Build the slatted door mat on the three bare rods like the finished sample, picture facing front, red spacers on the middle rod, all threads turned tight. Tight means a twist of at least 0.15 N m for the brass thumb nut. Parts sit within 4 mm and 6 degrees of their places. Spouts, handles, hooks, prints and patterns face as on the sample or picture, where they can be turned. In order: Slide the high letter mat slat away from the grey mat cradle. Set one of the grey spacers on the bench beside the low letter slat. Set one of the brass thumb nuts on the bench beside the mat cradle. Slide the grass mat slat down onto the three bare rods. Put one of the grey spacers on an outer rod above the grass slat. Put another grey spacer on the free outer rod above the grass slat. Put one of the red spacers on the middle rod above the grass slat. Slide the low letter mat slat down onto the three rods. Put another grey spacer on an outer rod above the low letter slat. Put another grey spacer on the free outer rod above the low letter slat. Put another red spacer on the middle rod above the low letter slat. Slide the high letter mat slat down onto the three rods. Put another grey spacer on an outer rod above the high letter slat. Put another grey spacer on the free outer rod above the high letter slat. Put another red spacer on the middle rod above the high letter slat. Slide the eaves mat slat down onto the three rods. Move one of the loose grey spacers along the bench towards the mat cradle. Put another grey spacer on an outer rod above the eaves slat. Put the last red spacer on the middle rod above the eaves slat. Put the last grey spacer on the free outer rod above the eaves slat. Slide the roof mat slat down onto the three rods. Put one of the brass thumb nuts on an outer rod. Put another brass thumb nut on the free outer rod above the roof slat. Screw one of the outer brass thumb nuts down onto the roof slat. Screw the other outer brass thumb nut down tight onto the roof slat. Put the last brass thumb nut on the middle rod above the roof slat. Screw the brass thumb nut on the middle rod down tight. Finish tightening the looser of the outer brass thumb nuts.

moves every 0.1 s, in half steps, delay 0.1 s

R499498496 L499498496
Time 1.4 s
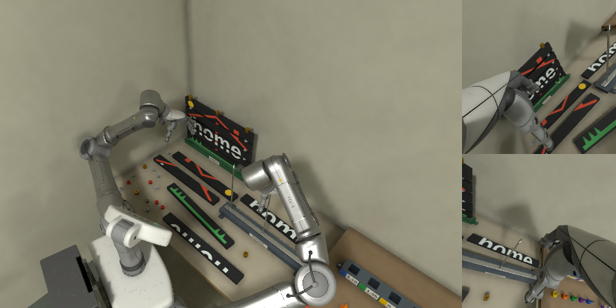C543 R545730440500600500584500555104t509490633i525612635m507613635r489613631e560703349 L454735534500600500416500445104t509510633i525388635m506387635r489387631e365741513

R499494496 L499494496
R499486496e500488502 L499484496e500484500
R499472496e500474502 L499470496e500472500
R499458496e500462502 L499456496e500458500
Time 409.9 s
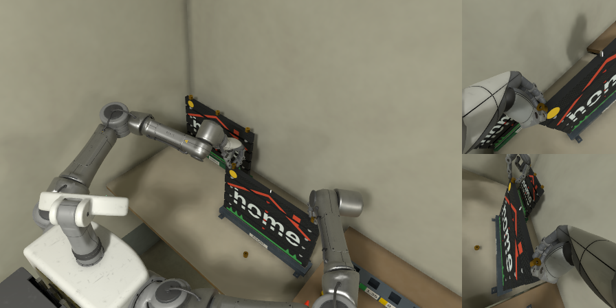C543 R582735426500600499506501600012t516534634i525563635m506562634r488547560e559685316 L511735490498600501410498457014t516464634i526434636m507434635r489453560e400685493

R498496500502600500500t500519494i499493498m500495498 L499496496497610497500t500488496
R498496500502598498500t499517495i499494498m500496498 L499496496497608497500t500487496
R496496501502598498500t499515495m500497498 L499496496498608498500t500485495
R496496501502600498500t499514496i499495498m500497499 L499496494498610500500t500484494
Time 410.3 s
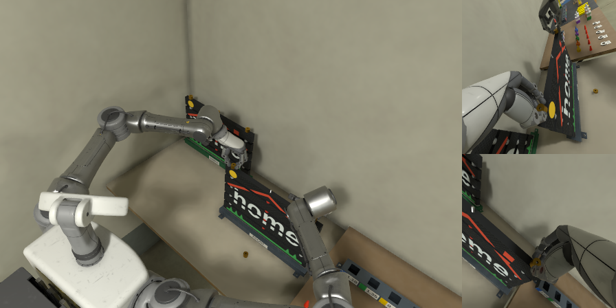C543 R582735426500600499570501572013t516535634i526564635m506563634r488547560e560685317 L512735490499600501406499534013t516465634i526436635m507435634r489453560e402693494

R498496500500602498500t499512497e514500579 L499496494498614500500t500484495
R498496500500600498500t499508498i499497499m500497499 L496496493498612500500t500488497i499504499m500504499
R498496500500576498500t500503499i500499500m500499499 L496496493498586500500t500496499i500501500m500501500
R498496498500550498500t500500499i500501500m500500499 L496496491500556502500t500500499i500499500m500499500
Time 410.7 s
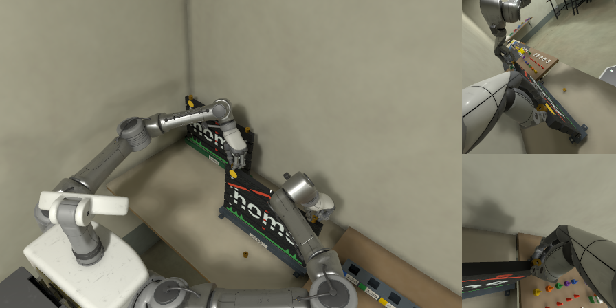C543 R582735427500600500599500514014t516533634i526563635m506564635r488547560e562685331 L512734490501600500453501588013t516466634i526437635m507435634r489453560e421698487

R497496497498524498500 L496498491500528502500t500500499
Rt500501500i500502500m500501500 L494498493i500498500m500498500
Rt500501500 Lt500498500i500498500m500498500
Rt500498500i500504500m500504500 Lt500499500i500496500m500496500
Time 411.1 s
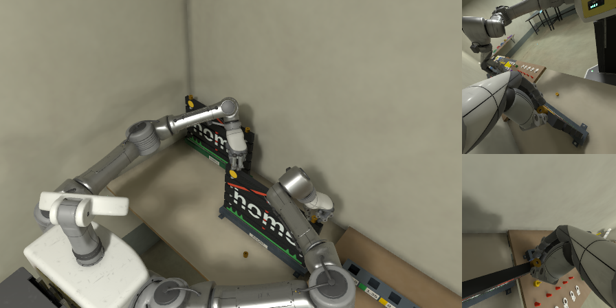C543 R582735426500600499600500504018t515532634i526566635m507565635r488547560e562685335 L512734489501600499465501593020t515470634i526435635m507433634r489453560e426698484

Rt499496499i500505500m500506500r500498504 Lt500500499i500496500
Rt499496500i500505501r500499505 Lt500500499m500498500
R496498499500492500500t500498500m500504501r500499506 L496498499502490502500i500498500
R496498499500476500500t500500501r501499506e498496482 L496498499502474500500e475498518
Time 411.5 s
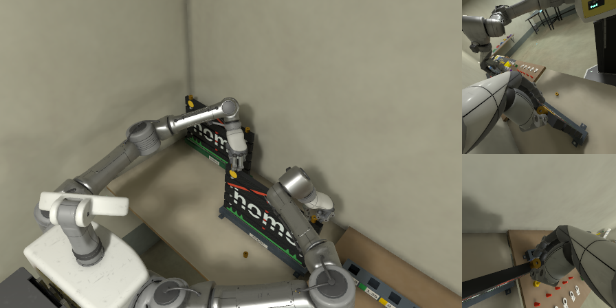C543 R582735426500600499600500508028t515528634i526571636m507572635r489545566e562685334 L512734489500600500460500592024t515471634i526431635m507430634r489453560e425698484

R496498499500446500500i499501500r501499505 L496498501500444500500
R496496499502412500500t500501500r501498504 L494498501500412500500
R496498499502392502500 L494498499500392498500e400482546
R495498497502386502500 L495498497502386498500i500498500m500499500r500502503
